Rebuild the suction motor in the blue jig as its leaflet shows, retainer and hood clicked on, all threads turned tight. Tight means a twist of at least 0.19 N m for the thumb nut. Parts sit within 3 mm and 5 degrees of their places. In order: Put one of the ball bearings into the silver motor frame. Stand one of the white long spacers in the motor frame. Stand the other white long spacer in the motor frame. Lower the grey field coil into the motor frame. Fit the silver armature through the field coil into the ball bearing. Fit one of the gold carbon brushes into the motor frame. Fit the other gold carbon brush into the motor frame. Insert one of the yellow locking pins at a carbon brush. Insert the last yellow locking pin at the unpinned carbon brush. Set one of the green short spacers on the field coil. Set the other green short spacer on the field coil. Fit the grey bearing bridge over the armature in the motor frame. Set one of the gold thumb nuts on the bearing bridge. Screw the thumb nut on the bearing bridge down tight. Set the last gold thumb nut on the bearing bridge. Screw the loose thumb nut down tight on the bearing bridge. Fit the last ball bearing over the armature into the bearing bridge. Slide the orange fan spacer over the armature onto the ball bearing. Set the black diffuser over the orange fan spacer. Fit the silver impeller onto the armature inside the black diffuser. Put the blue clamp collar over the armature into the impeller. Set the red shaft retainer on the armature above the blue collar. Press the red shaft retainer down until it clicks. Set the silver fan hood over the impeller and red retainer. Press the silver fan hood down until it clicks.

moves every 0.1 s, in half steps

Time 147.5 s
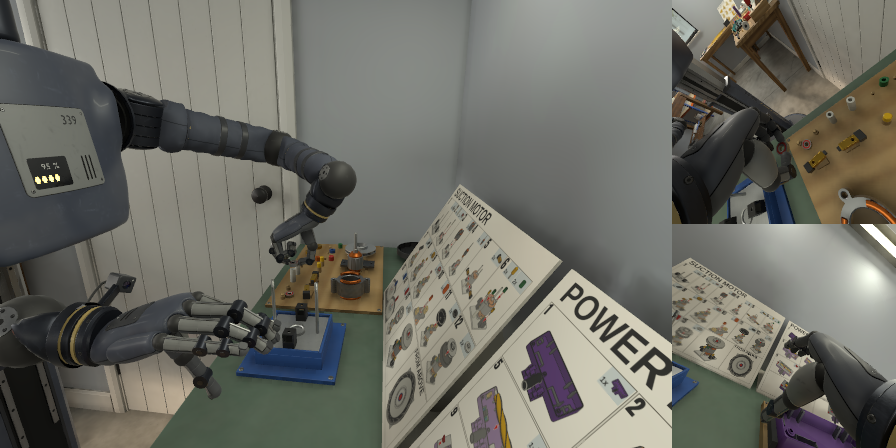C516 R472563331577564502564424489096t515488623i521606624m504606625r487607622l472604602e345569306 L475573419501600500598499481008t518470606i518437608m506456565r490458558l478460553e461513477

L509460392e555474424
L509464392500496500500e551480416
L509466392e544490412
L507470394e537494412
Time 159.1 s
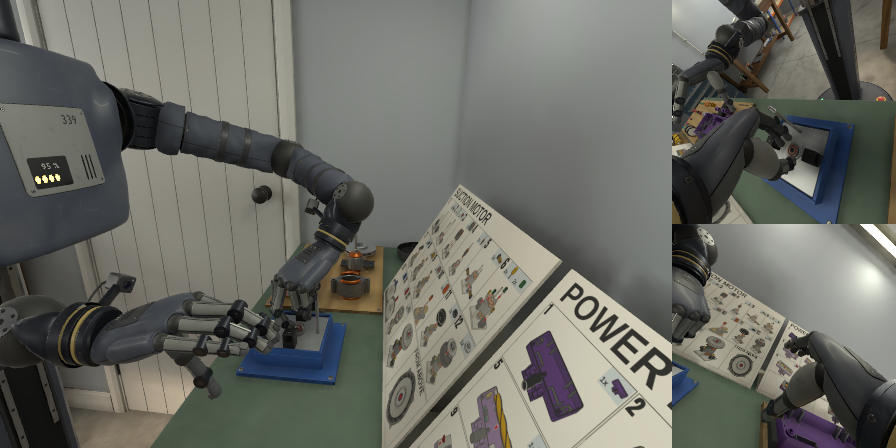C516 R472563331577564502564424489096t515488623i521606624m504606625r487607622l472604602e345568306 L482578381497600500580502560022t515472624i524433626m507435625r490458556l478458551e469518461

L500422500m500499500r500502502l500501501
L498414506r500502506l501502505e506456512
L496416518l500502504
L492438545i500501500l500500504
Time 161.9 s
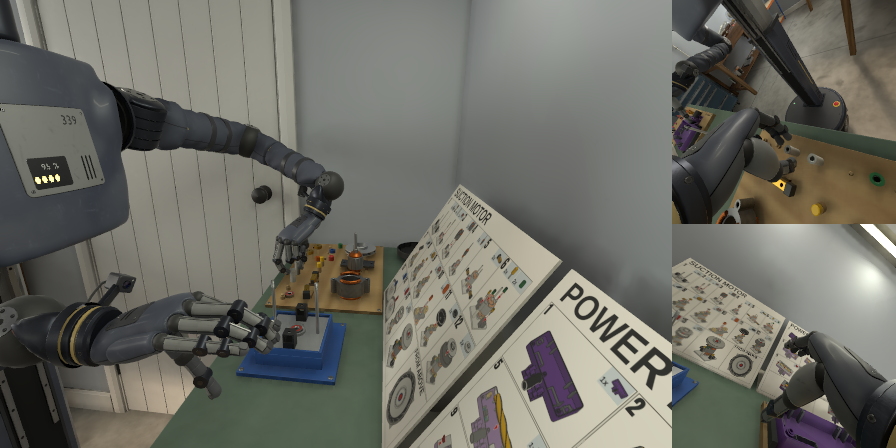C516 R472563331577564502564424489096t515488623i521606624m504606625r487607622l472604602e345569306 L471585445499600500580501560027t515474624i524432626m507432625r490460566l479461560e435509500

L498522499
hold
L500504500
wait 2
Lt500496500i500505500m500503500
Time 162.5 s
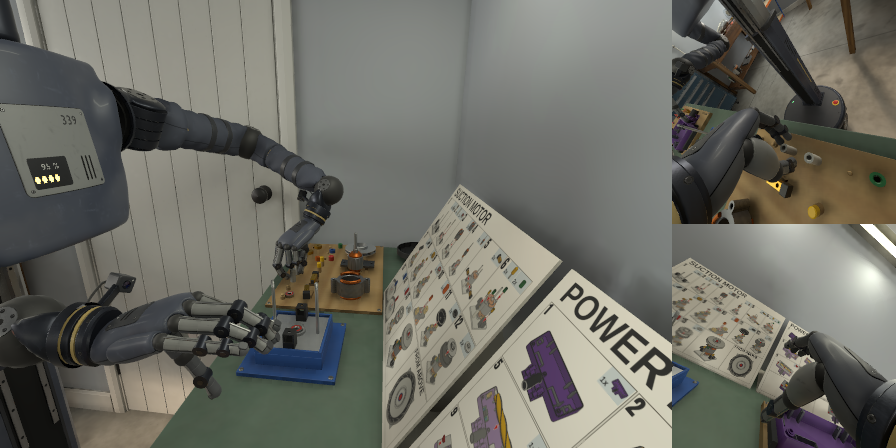C516 R472563331577564502564424489096t515488623i521606624m504606625r487607622l472604602e345569306 L471587445500600500580500560026t515474624i524432626m507432625r490460566l479461560e435510500

L500500500500498500500t500495500i500506500m500504500
Lt500495500i500506500
Lt500496500i500506500m500504500
Lt500496500i500506500m500504500
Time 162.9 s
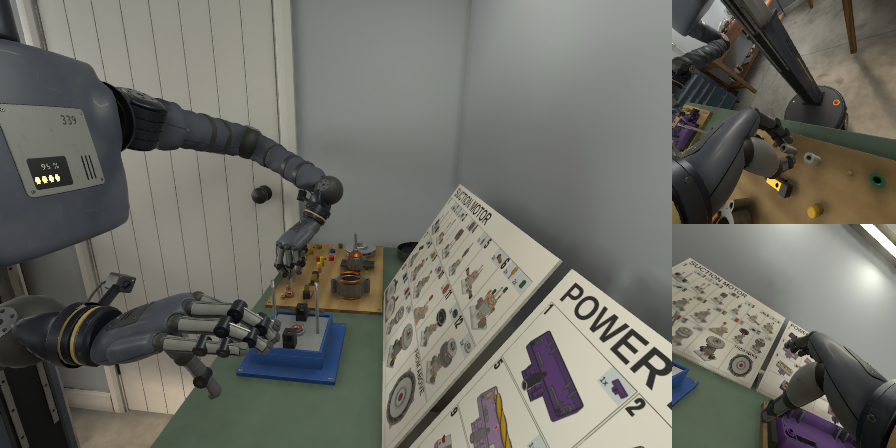C516 R472563331577564502564424489096t515488623i521606624m504606625r487607622l472604602e345569306 L471587445500600500579500561014t515468624i524440626m507437625r490460566l479461560e435510500

L500500500500498500500t500496500i499506499m500504500
Lt500496500i499506499m500504500
L500500500500498500500t500496500i500506500m500504500
Lt500501500i500499500m500504500
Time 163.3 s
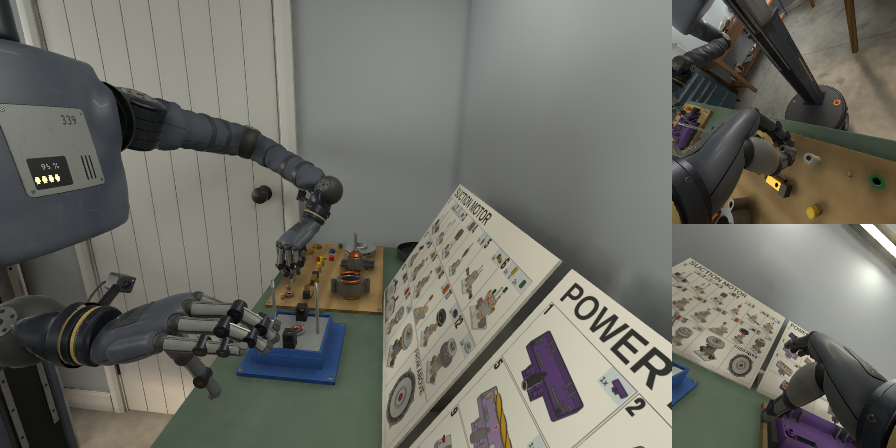C516 R472563331577564502564424489096t515488623i521606624m504606625r487607622l472604602e345569306 L471587445500600500578500562007t515466625i524446626m507441625r490460566l479461560e435510500

L501496498t500497499i499501499m499501500
L501480496t501491497i499503498m499502498r500500498l500499498
L503464490500502500500t501488496i499504498m499503498r500500497l501500497
L509454466500496500500t501491498i499504499l501499497
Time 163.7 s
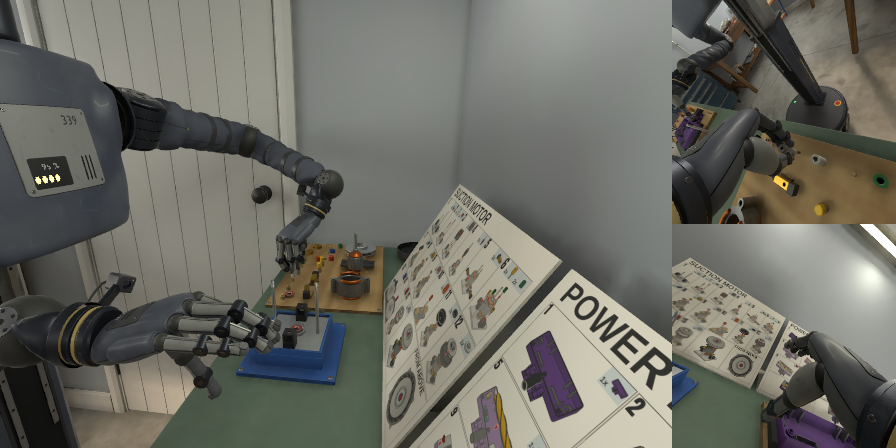C516 R472563331577564502564424489096t515488623i521606624m504606625r487607622l472604602e345569306 L472582444500600500579500562004t515463624i524446625m506441625r490460564l479461557e434509500

L518452438499484502500t500492498m500505498r500500497l501499497e526492487
L526454416499474502500r500500497e536494480
L530456404499468502500i499504499m500506498l500500498
L528460400499464502500t500492497r500500497l500500498
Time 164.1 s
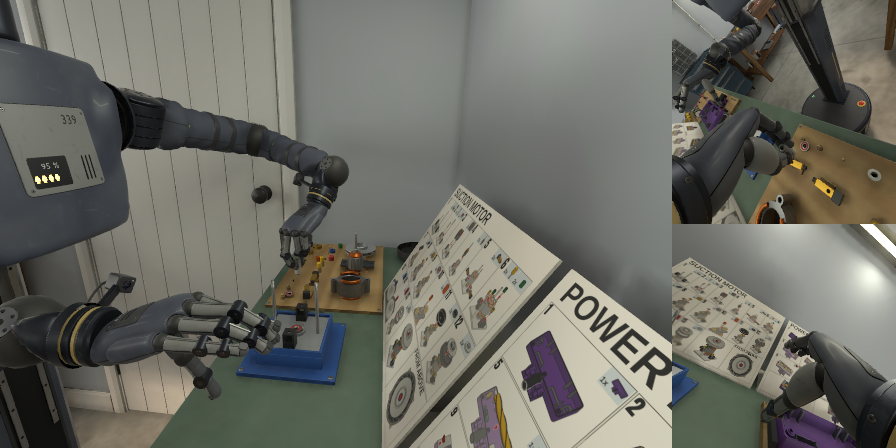C516 R472563331577564502564424489096t515488623i521606624m504606625r487607622l472604602e345568306 L477572426499600500565501576004t515463624i523446625m506441625r491460561l479460555e441508497

L528458400498462499500t500490497i499505498m500507497l500500498
L528458400498460499500t500488496i499505498r500499497l500499498
L530460401497458500500t500487496i499506498m500508497l500499498
L530460401497458500500i499505498e543490465
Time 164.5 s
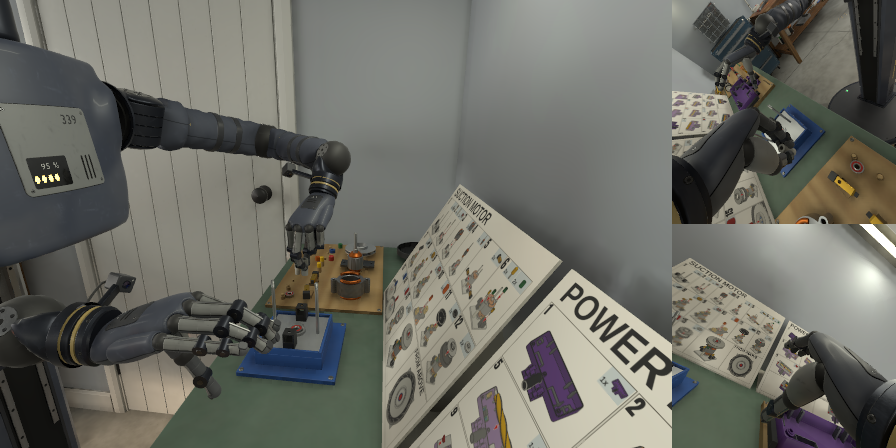C516 R472563331577564502564424489096t515488623i521606624m504606625r487607622l472604602e345568306 L483564404499600498540502592003t515463624i523448625m506441625r491459557l479459552e450509490

L530460401499462502500r499499499l500499499
L528460403498466499500
L525464407498472499500
L520470426498480499500i499503499m499509496r500499499
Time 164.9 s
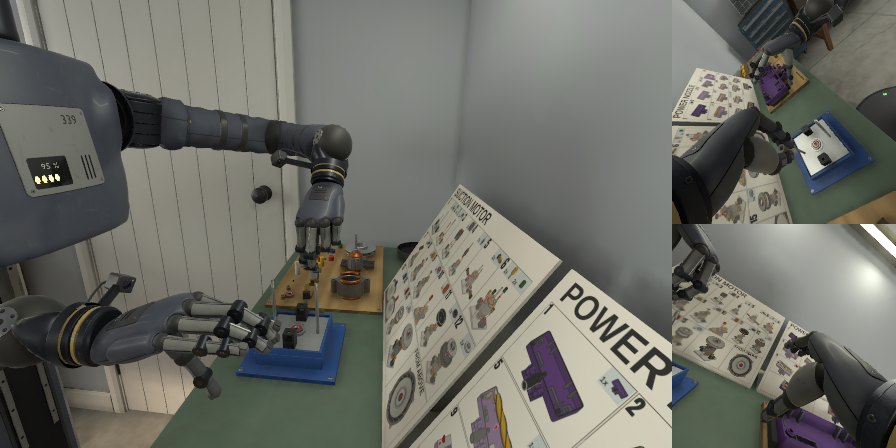C516 R472563331577564502564424489096t515488623i521606624m504606625r487607622l472604602e345569306 L489556384499600498518502598003t515462624i523448625m506441626r490458557l478458551e460507480

L515478448497486500500
L508488473
L502496494500498500500
hold
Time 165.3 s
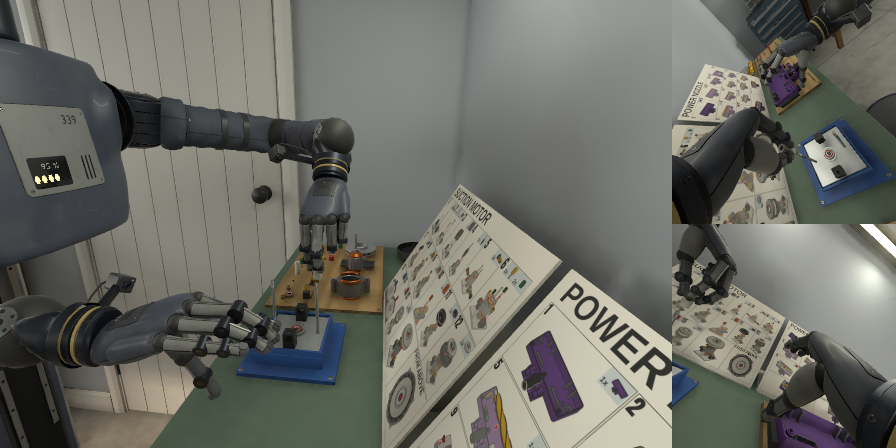C516 R472563331577564502564424489096t515488623i521606624m504606625r487607622l472604602e345569306 L490553379499600497514503599003t515462624i523447625m506441626r490458556l478458551e464506476

hold
L495508503495500493500
L493516505491500488500e483504522
L492516507493500489500t499489496i499504498m500509495
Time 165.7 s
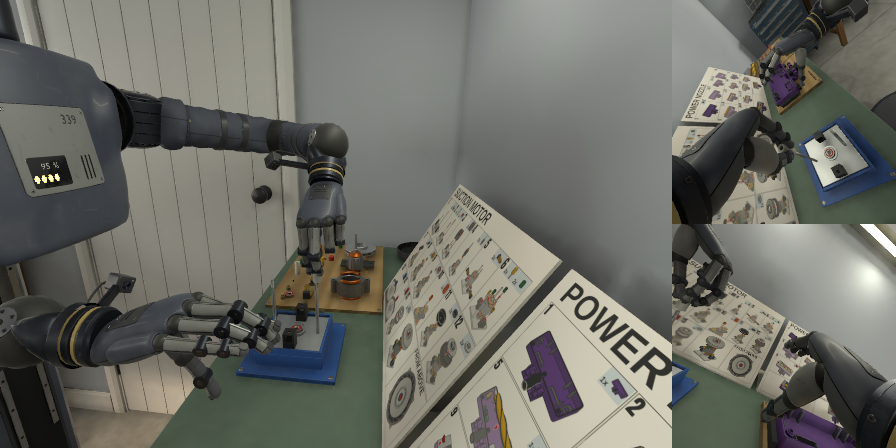C516 R472562331577564502564424489096t515488623i521606624m504606625r487607622l472604602e345568306 L490556380504600494514506599003t515462624i523447625m506441626r490458556l478458551e462507478

L495510503
L499510502498500499500
L501510498
hold
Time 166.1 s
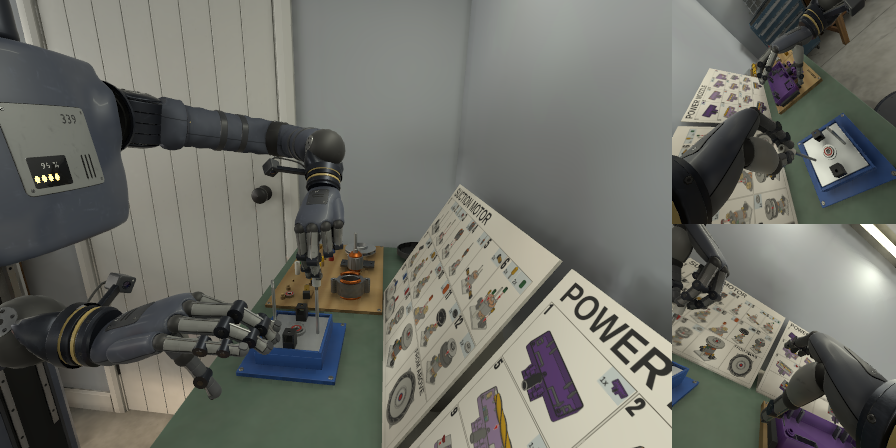C516 R472563331577564502564424489096t515488623i521606624m504606625r487607622l472604602e345568306 L490558380506600493514507599003t515463624i523448624m506442625r490458556l478458551e461508479

hold
hold
L500518500
L500536500
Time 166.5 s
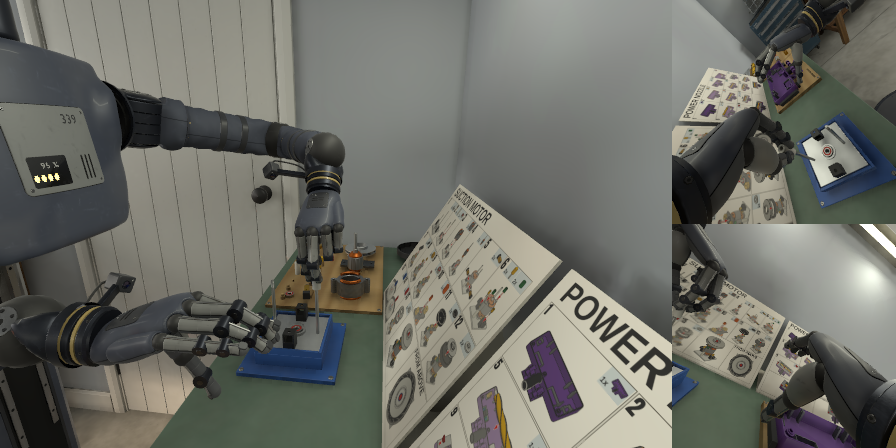C516 R472563331577564502564424489096t515488623i521606624m504606625r487607622l472604602e345568306 L489560380506600493514507599003t515463624i523448624m506442625r490458556l478458551e461508479

L500548500
L500550500
L499552502
L499550502
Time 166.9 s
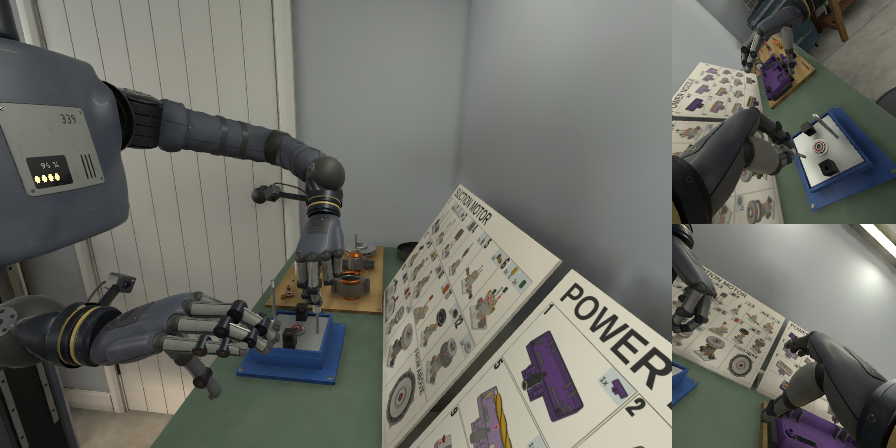C516 R472563331577564502564424489096t515488623i521606624m504606625r487607622l472604602e345568306 L489571380506600493514507599003t515463624i523448624m506441625r490458556l478458551e460513478

L500550500e499518494
L500548500e501516493
L500536500e499514494
L500524500e500510497
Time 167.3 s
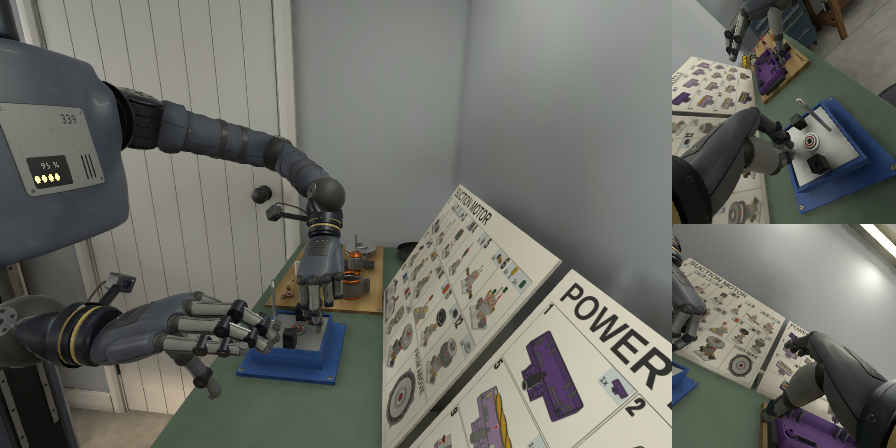C516 R472563331577564502564424489096t515488623i521606624m504606625r487607622l472604602e345568306 L489580380505600493514507599003t515463624i523448624m506441625r490458556l478458551e460517477

hold
L500504500t498488496i500503499
hold
hold
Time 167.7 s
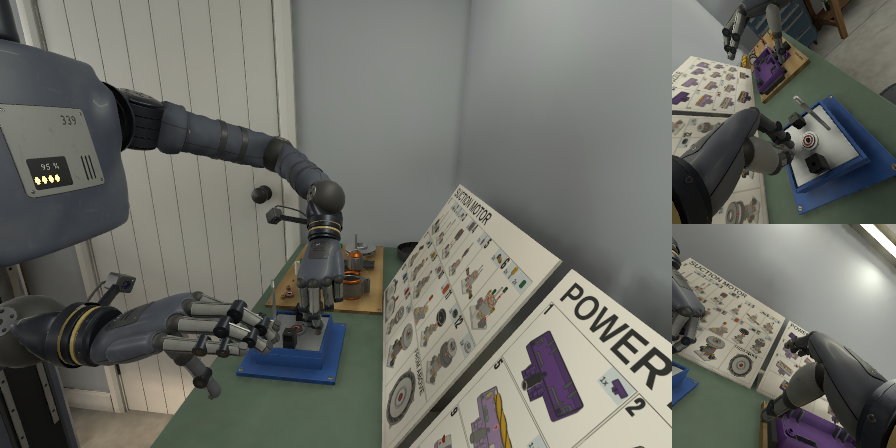C516 R472563331577564502564424489096t515488623i521606624m504606625r487607622l472604602e346569305 L489580380506600492514507599002t514462624i524448624m506441625r490458556l478458551e460518477

Lt499491497i499501500m500507497
Lt500497499m500503499
Lt500501500i500499500m500499500
L500496500500498500500t500502500i500498500m500498500
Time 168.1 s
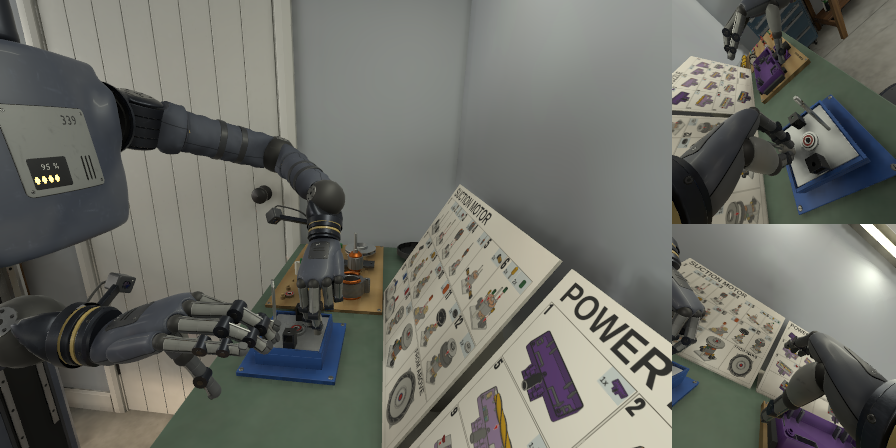C516 R472563331577564502564424489096t515488623i521606624m504606625r487607622l472604602e346569305 L489580380506600493514507599005t514464624i523447625m506440625r490458556l478458551e460518477

L500476500500500500500t500503500i500496500m500497500
L500450500t500504500i500495500m500496500
L500426500t500509500i501488500m500492500r500500503l501502502
L499414502i501489501m500495500r500501504l500501503
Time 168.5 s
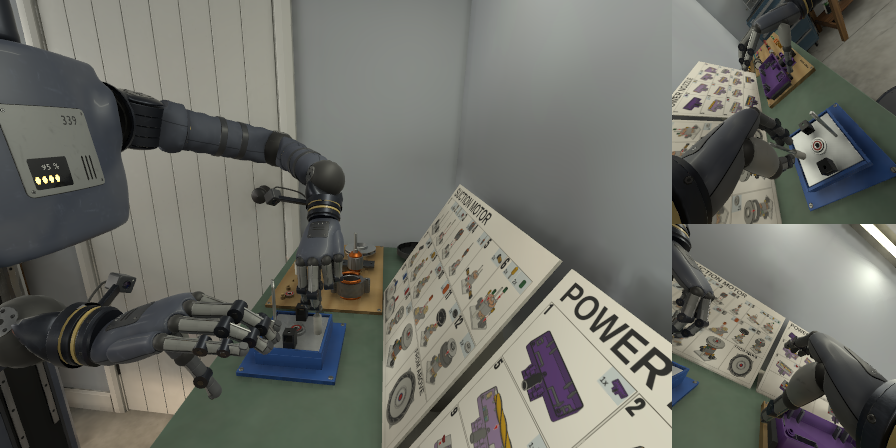C516 R472563331577564502564424489096t515488623i521606624m504606625r487607622l472604602e346569305 L489569380506600492514507599019t514470624i524439625m506433625r490458558l479459552e460514478

L496418515i500491501r500500505l501502506
L493432535r500500504l500501504e482464529
L485464567502500501500t501501500r500500504l500500503e460474547
L480498594503500502500r500500502l500500502e439484564
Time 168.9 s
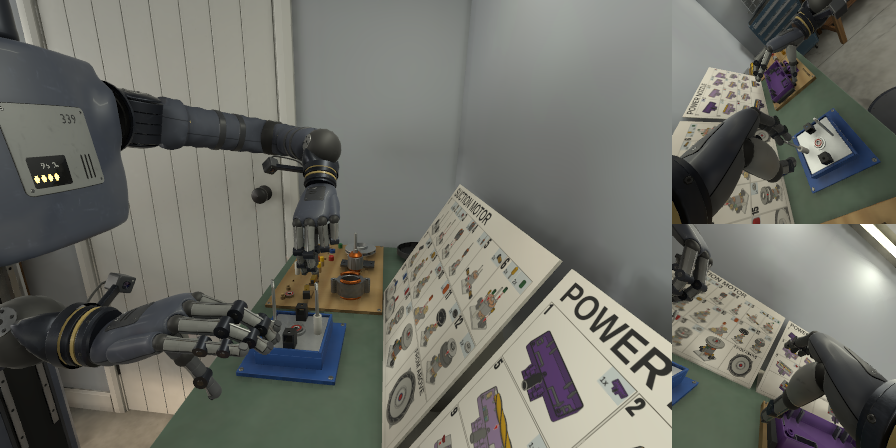C516 R472563331577564502564424489096t515488623i521606624m504606625r487607622l472604602e345568306 L487558390506600493514506599026t515474624i523433625m506432625r490458563l478460557e456507485

L474522607r500500502
L476530608502502504500
L478532605505500504500r500501501l500500501
L477536604505500504500r500501501
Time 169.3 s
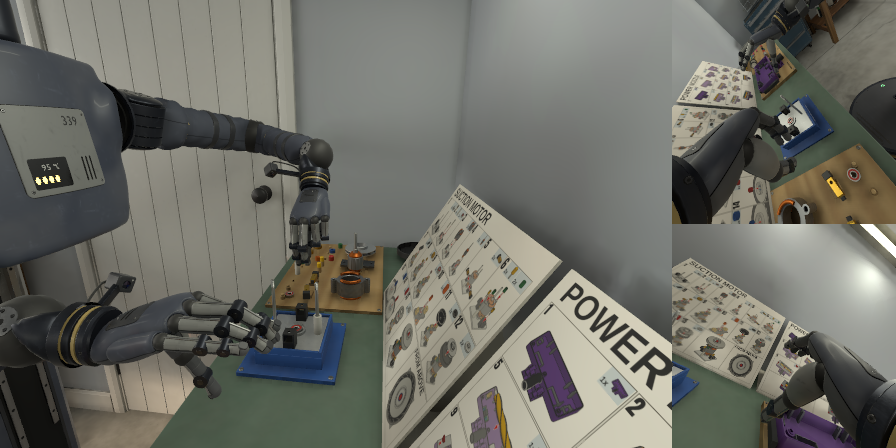C516 R472563331577564502564424489096t515488623i521606624m504606625r487607622l472604602e346569305 L482564413504600495514504599026t515474624i523433626m506432625r490459565l478460559e439506498

L477536604505500504500
L477536607505500504500r500501501
L477534607505500504500
L477534604505500504500
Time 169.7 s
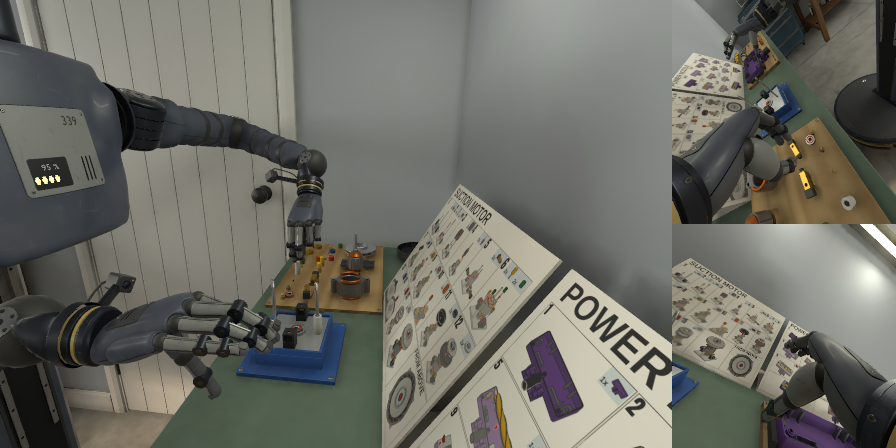C516 R472563331577564502564424489096t515488623i521606624m504606625r487607622l472604602e346569305 L477571436501600498514502599026t515474624i523433626m506432625r490460566l478460559e424503506

L478534602
L479532598503500502500
L484526579
L488518554
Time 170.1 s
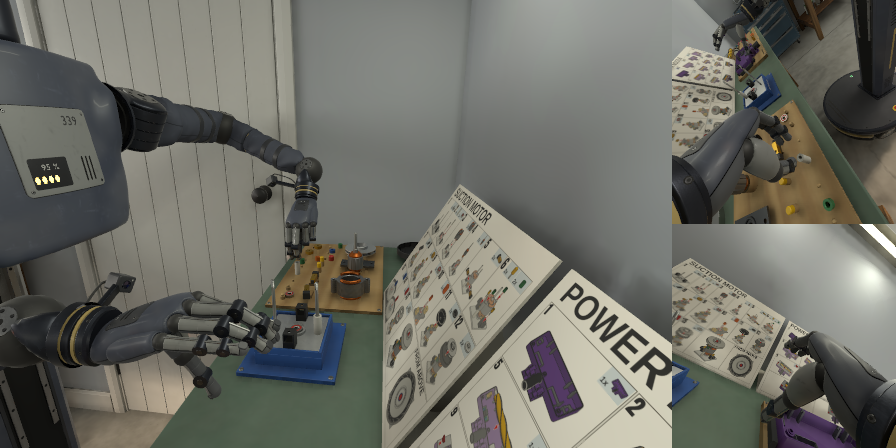C516 R472562331577564502564424489096t515488623i521606624m504606625r487607622l472604602e346569305 L473578455500600499514501599026t515474624i523433626m506432625r490460566l478460559e414500509

L493510528
hold
hold
hold
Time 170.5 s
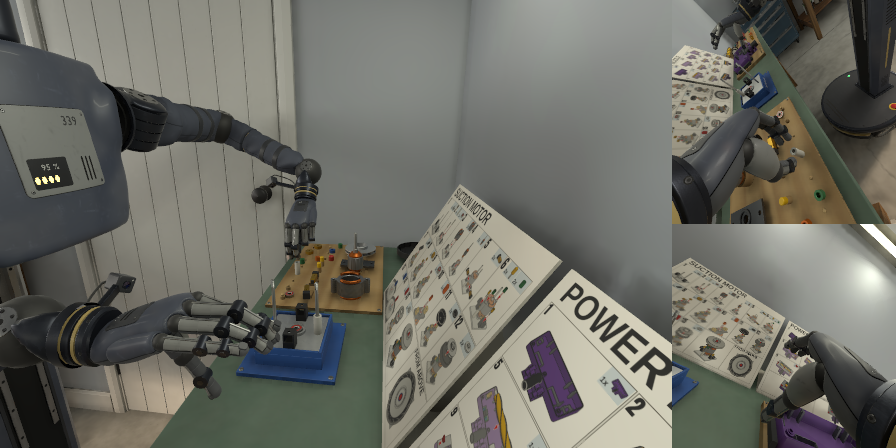C516 R472563331577564502564424489096t515488623i521606624m504606625r487607622l472604602e346569305 L472578457500600500514500599026t515474624i523433626m506432625r490460566l478460559e413499509

hold
L501514498
L502528497
L502532497502502501500
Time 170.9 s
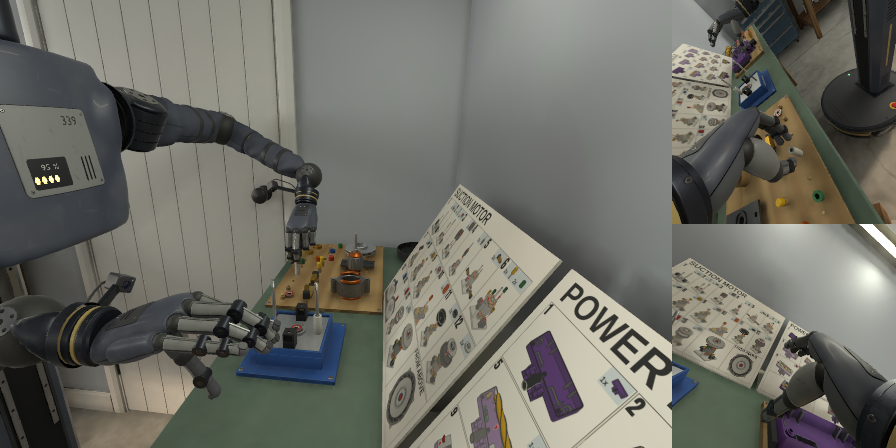C516 R472563331577564502564424489096t515488623i521606624m504606625r487607622l472604602e346569305 L473582457500600500514500599026t515474624i523433626m506432625r490460566l478460559e414500509

L500528497
L500524497
L501522498
L500514500
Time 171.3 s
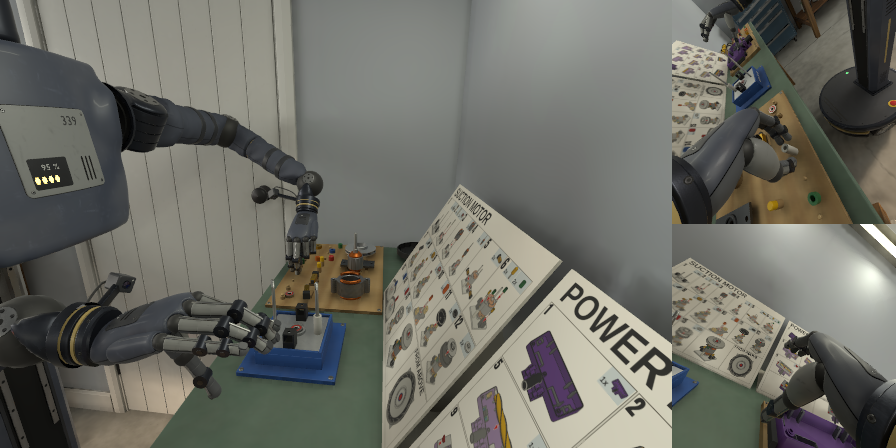C516 R472563331577564502564424489096t515488623i521606624m504606625r487607622l472604602e346569305 L473587456499600500514500599026t515474624i523433626m506432625r490460566l478460559e417502508

hold
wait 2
L500498500500498500500t500496500i500505500m500505500
hold
Li500506500m500505500
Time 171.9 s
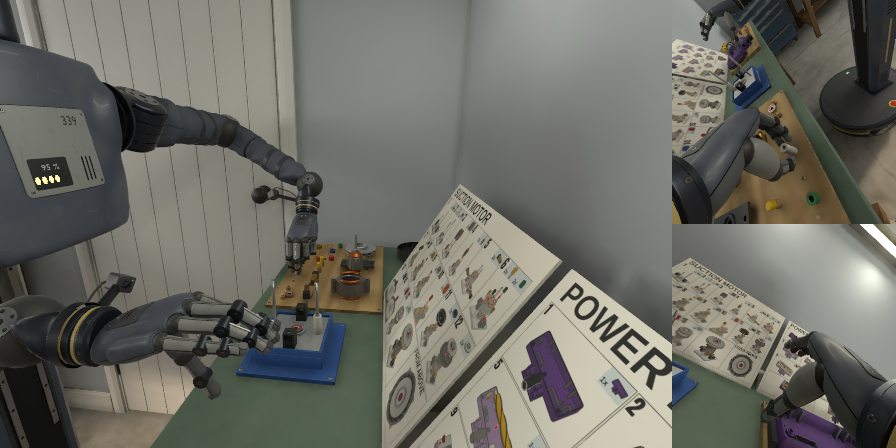C516 R472563331577564502564424489096t515488623i521606624m504606625r487607622l472604602e346569305 L473587457499600500514500599020t515471624i523436626m506436625r490460566l478460559e417502508

L500500500500498500500t500497500i500506500m500505500
Lt500497500i500506500m500505500
Lt500497500i500506500m500505500
Lt500497500i500506500m500505500
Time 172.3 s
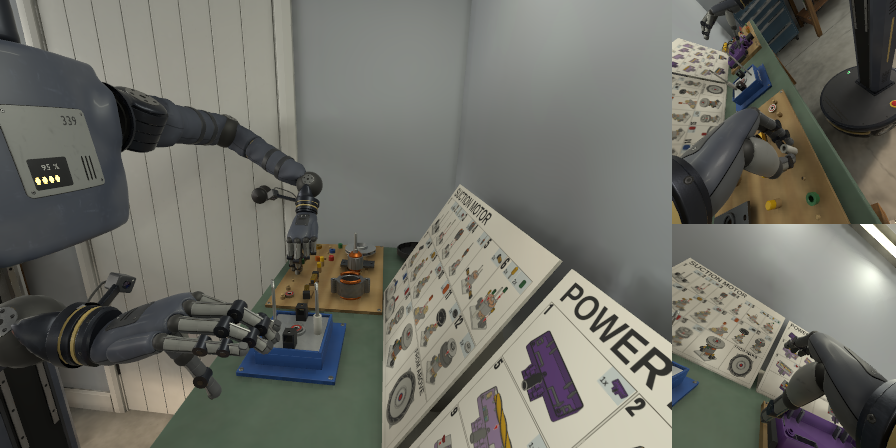C516 R472563331577564502564424489096t515488623i521606624m504606625r487607622l472604602e346569305 L473587457499600500513500599011t515468624i524443626m506441625r490460566l478460559e417502508

L500500500500498500500t500496500m500505500
Lt500501500i500501499m500505500
L500498500t500499500i500502499
L500482497500502500500t501494498i499506498m500502498
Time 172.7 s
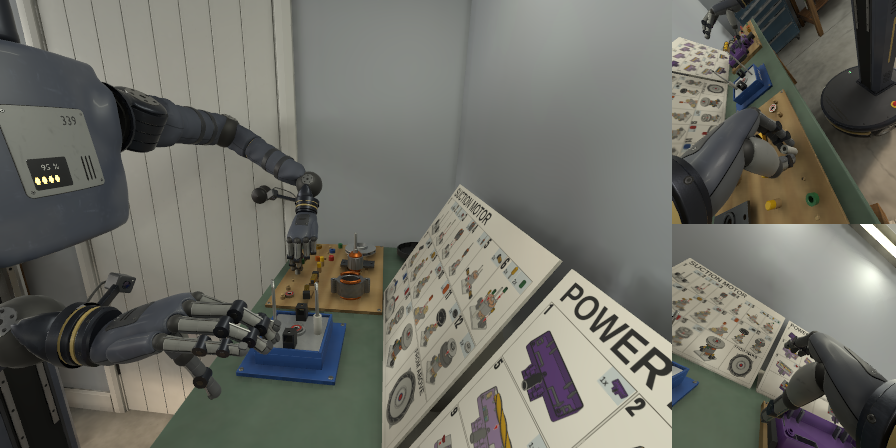C516 R472563331577564502564424489096t515488623i521606624m504606625r487607622l472604602e346569305 L473587456499600500512500599008t515468625i524444626m506446626r490460566l478460559e416502508

L499466492500504500500t501488497i499508498m500502498r500500497l501500498
L499458469t501488497
L499458443500502500500m500503498r500500497l501499497
L500458419m500504498r500500497
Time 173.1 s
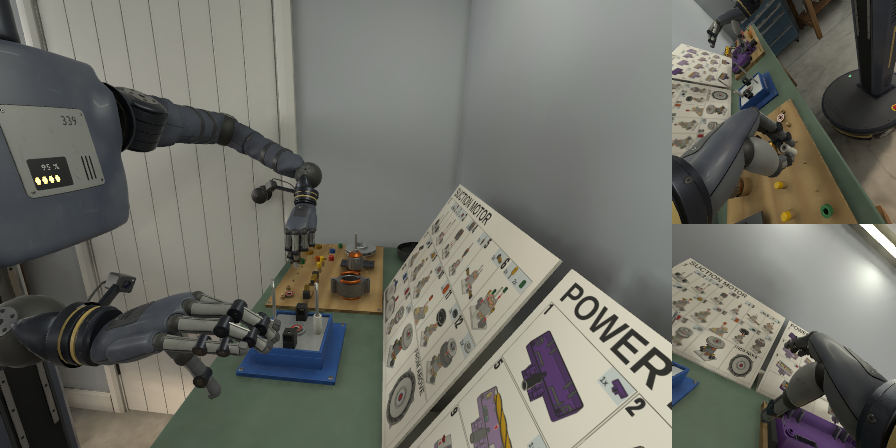C516 R472562331577564502564424489096t515488623i521606624m504606625r487607622l472604602e346569305 L472579450500600500514500599004t514465624i525446626m506446625r490460563l479460557e416501508

L500460406r500500497l500500498e533500493
L498462402497500500500t503491497r500500497l500500498e540502488
L500464403e545508485
L497466401r500499497l500499498e552516480
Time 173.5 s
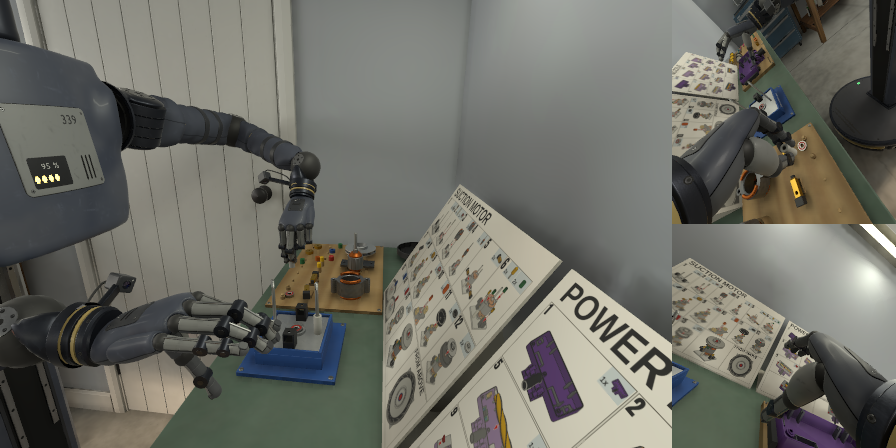C516 R472563331577564502564424489096t515488623i521606624m504606625r487607622l472604602e345568306 L472571430499600500514501599004t515465624i525446626m507446625r490460560l479460554e424502506

L500464400
L500464400
L498466402497500500500i497507497m499504498r499499498l500499498
L498466402
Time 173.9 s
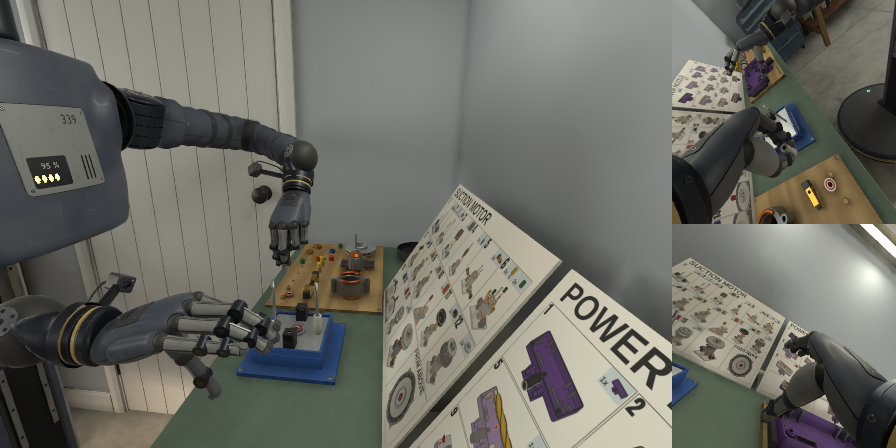C516 R472563331577564502564424489096t515488623i521606624m504606625r487607622l472604602e345568306 L472564409499600499514501599004t515465624i525446626m507446625r490459557l478459553e438506499

L498464402
L499466405r500498499e572500447
L499468410e567494448
L499474430
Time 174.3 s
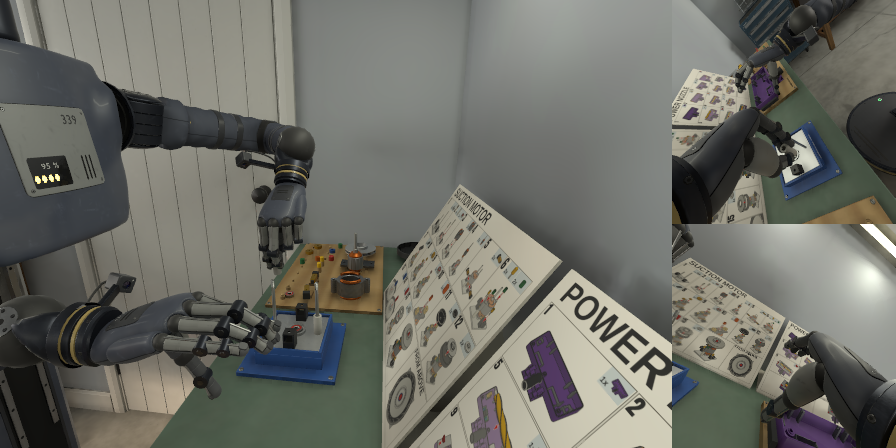C516 R472563331577564502564424489096t515488623i521606624m504606625r487607622l472604602e345569306 L472557389499600499514502599004t515466624i524446626m506446625r490457556l478458551e453506488

L498482450497500500500
L499490476
hold
hold
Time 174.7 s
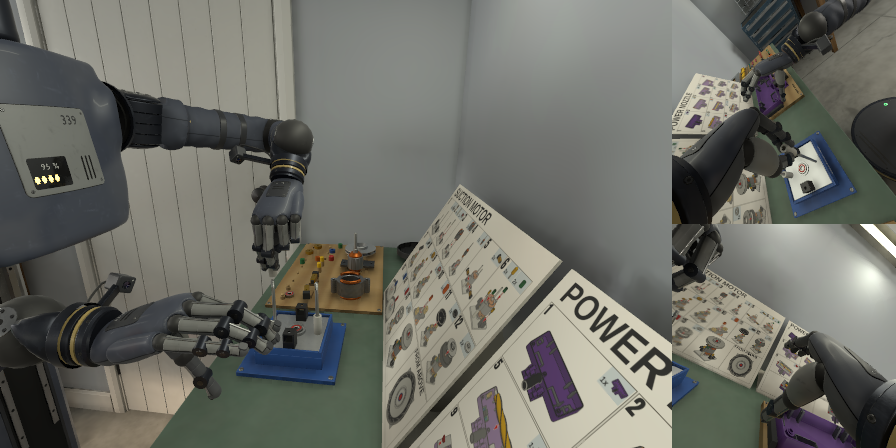C516 R472563331577564502564424489096t515488623i521606624m504606625r487607622l472604602e345569306 L472554382499600497514503599004t515466624i524446626m506446625r490457556l478458551e458506483

L500500500
L501502498
L501508498503498505500
L500516500505498509500
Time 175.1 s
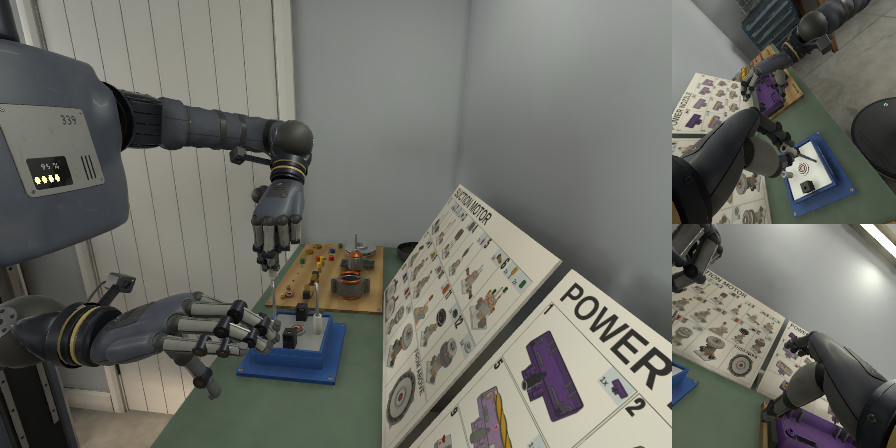C516 R472563331577564502564424489096t515488623i521606624m504606625r487607622l472604602e345569305 L472555382498600498514502599004t515466624i524446626m506446625r490457556l478458551e458507482

L500518500
L501514498t504490497m500503499
L500508500
hold
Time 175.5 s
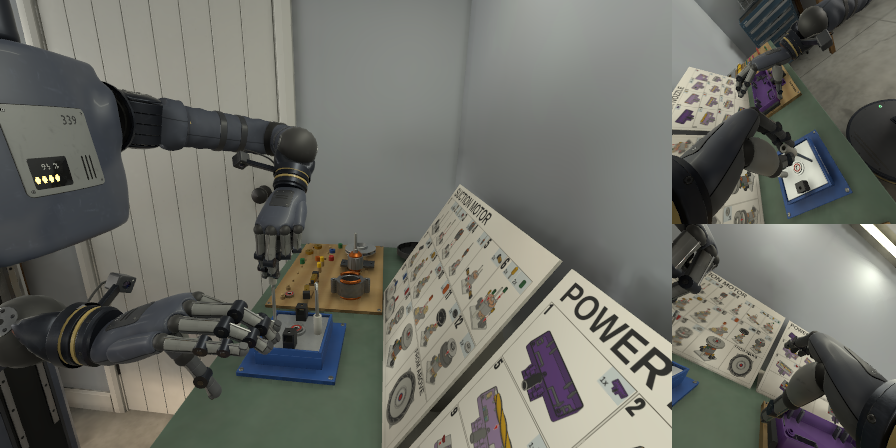C516 R472563331577564502564424489096t515488623i521606624m504606625r487607622l472604602e345569305 L472558382495600500513501599004t515466624i524446626m506446625r490457556l478458551e459508482

hold
hold
L500516500
L500536500t502489497
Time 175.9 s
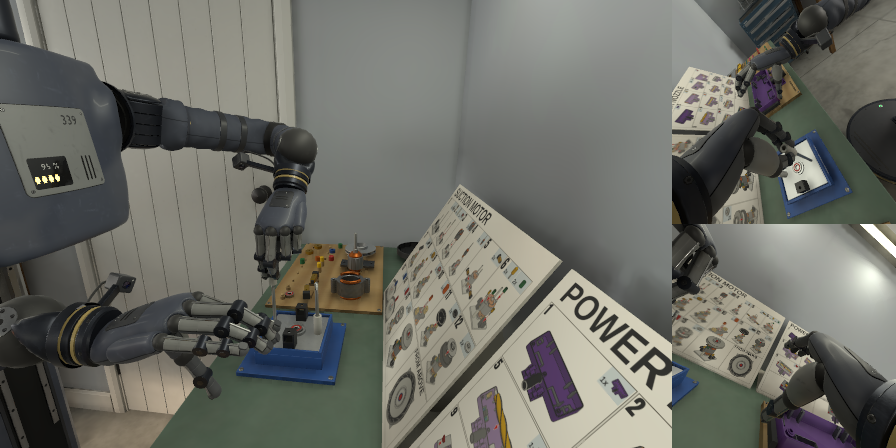C516 R472563331577564502564424489096t515488623i521606624m504606625r487607622l472604602e345569305 L472559382495600500513501599004t516466624i524446626m506446625r490457556l478458551e458508482

L500548500502500501500i498508497
L500550500m500504498
L500550500t503488496i498509497
L500550500e498518496
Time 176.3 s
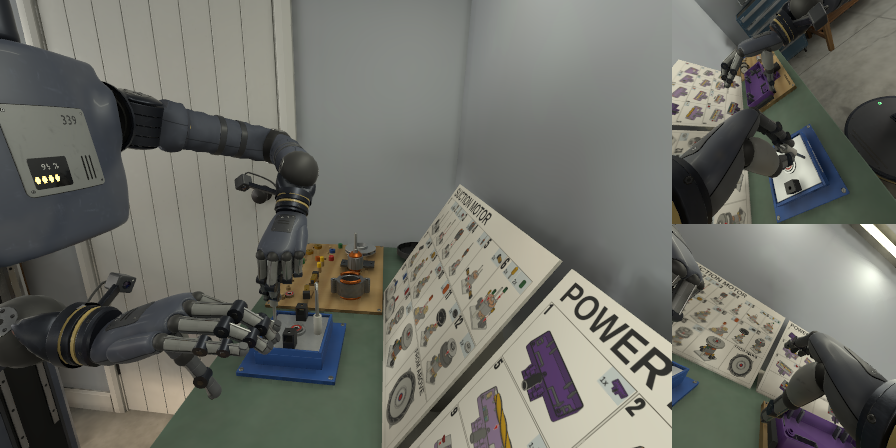C516 R472563331577564502564424489096t515488623i521606624m504606625r487607622l472604602e345569305 L472569382494600500513500599004t515465624i524446626m506446625r490457556l478458551e458513481

L500550500e498516496
L500548500t502490497i498508497m500503498e498516496
L500538500
L498524499
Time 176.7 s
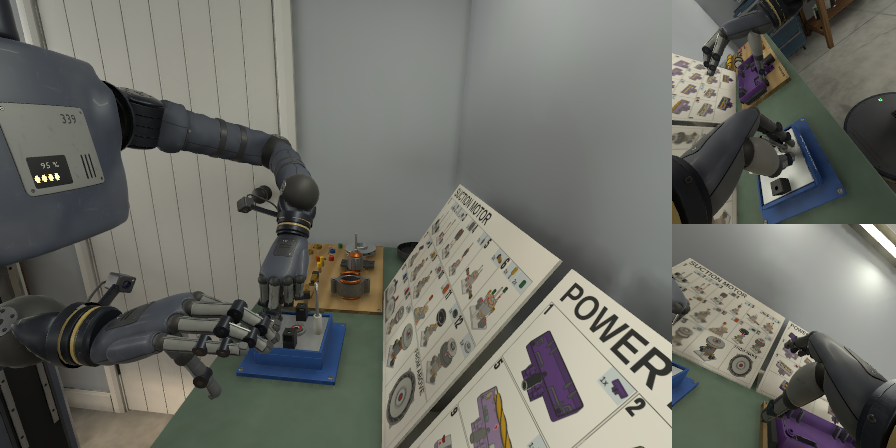C516 R472563331577564502564424489096t515488623i521606624m504606625r487607622l472604602e345568306 L472579382494600500513500599004t515465624i525446626m507446625r490457556l478458551e458517480

L498512499
L500504500
hold
Lt503488496m499504499
Lt502490497i498506498m499503499
Lt501497499i499502499m500501499
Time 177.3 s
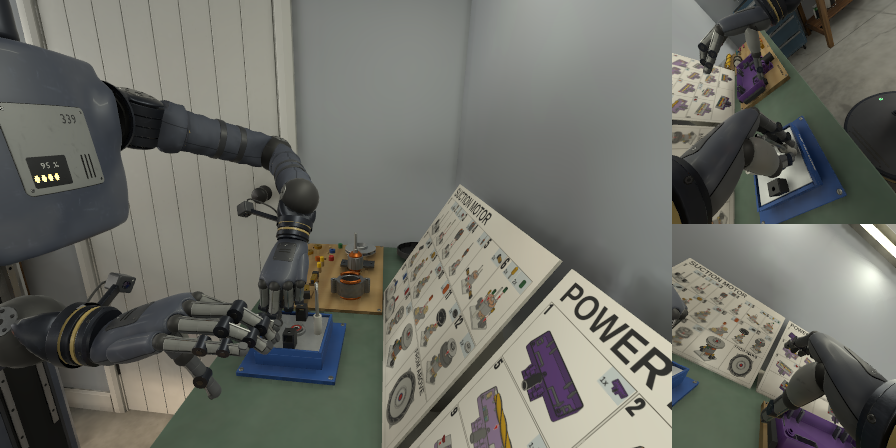C516 R472563331577564502564424489096t515488623i521606624m504606625r487607622l472604602e345568306 L472581382495600500513501599004t515465624i524446626m506446625r490457556l478458551e458517479

Lt500501500i500499500m501499500
L500500500500502500500t500502500i500498500m501497500
L500496500t500503500i500497500m500496500
L500478500500500500500t500504500i500496500m500495500
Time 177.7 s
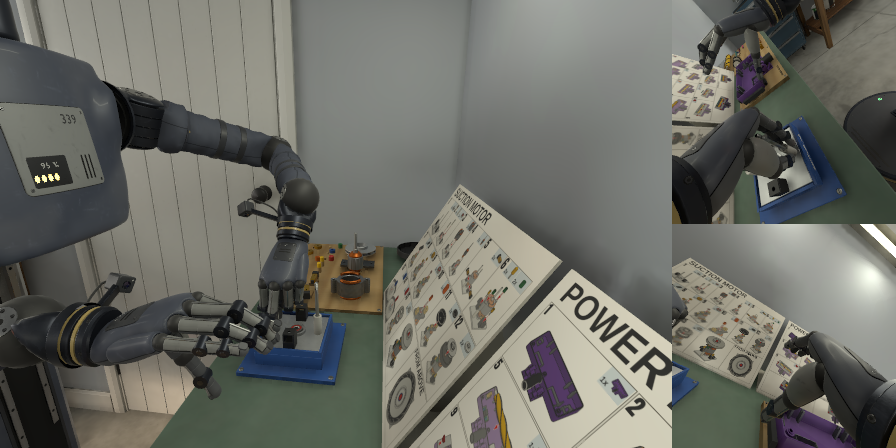C516 R472563331577564502564424489096t515488623i521606624m504606625r487607622l472604602e345568306 L472580382495600500514501599009t515468624i525444626m507443625r490457556l478458551e458517479

L500454500500498500500t500512500i500485499m500487500r500502504l501502503
L500432500t500519500i500478499m500480500l500501503
L500420500t500524500i499474499m500474500r500502507l501502505
L507418508500502500500t500523500i499477500m500476501r500500504l500501503
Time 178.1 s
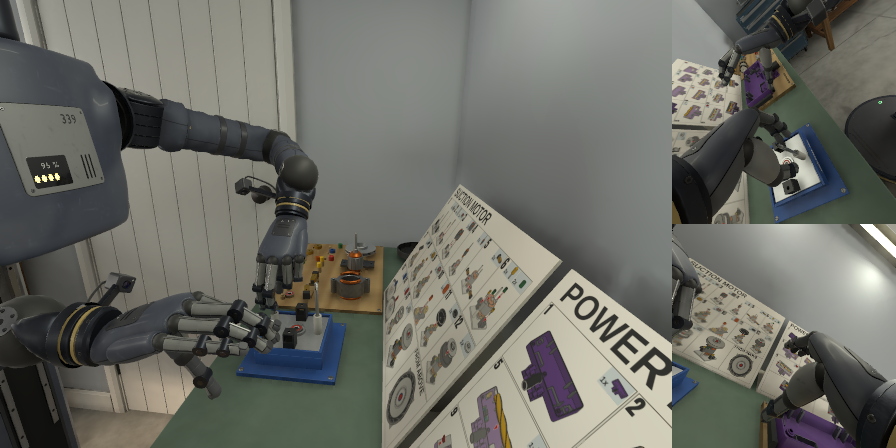C516 R472563331577564502564424489096t515488623i521606624m504606625r487607622l472604602e345568306 L472568382495600500513501599048t515486624i524422625m507423625r490459560l478459555e458512481

L515428520500504500500t500513500r500500502l500500503
L534454544500510500500r500500502l500500502e486472524
L552482569500514497500m499498500r500500502
L562506582500518497500r500500502
